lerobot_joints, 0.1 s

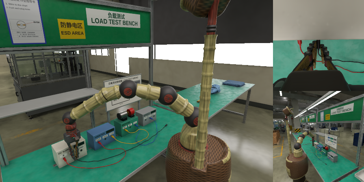R joints -26 50 18 52 0 59 45, 730 347 74, 0 0 -100, -31 -95 0, 11. Torso joints 213. Base. Camera -71 951 785, 45 -85 -29, -89 -46 -3
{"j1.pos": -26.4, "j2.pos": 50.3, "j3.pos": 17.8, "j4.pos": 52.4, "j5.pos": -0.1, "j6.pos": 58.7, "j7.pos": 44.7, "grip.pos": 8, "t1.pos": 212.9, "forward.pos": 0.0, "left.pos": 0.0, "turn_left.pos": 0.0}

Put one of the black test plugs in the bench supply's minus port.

{"j1.pos": -26.0, "j2.pos": 51.2, "j3.pos": 17.2, "j4.pos": 51.4, "j5.pos": -0.2, "j6.pos": 59.4, "j7.pos": 44.4, "grip.pos": 0, "t1.pos": 212.9, "forward.pos": 0.0, "left.pos": 0.1, "turn_left.pos": 0.0}
